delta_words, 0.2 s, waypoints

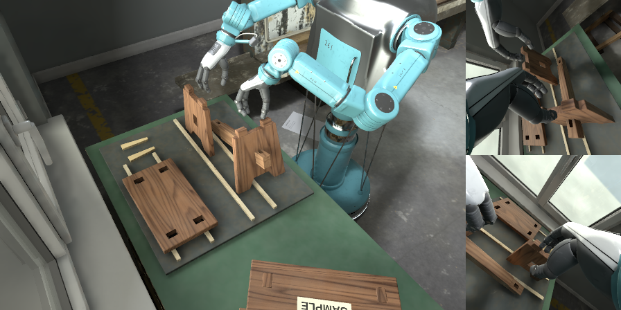R -56 717 992, 4 100 -7, -83 0 -55, 44, tips 15 17 124, 21 77 126, 4 76 125. L 67 730 869, 5 96 -26, 81 -19 -55, 44, tips 15 -17 124, 21 -76 125, 4 -76 125. Base. Camera 986, 0 73 69, 100 0 0

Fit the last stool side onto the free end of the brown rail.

R left 35 down 3 away 1 tipaway 2 tipleft 1 open 1t500500500i500500500m500501500 L right 1 up 4 away 6 tipnear 1 ccw 9 tipleft 3 close 1t500500500i501500500m500500500
